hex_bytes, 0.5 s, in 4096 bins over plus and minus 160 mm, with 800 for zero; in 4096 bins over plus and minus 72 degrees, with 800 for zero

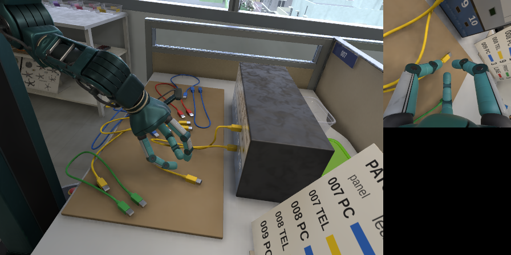R -3 374 414, 60 76 -25, 3 -33 -94, 24, tips 0 -20 153, 18 10 152, -18 10 152. Base. Camera 442, 4 57 82, 100 -7 0

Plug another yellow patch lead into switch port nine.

7BC7D8A458007F880AD5A800800800800800800800800800800800800
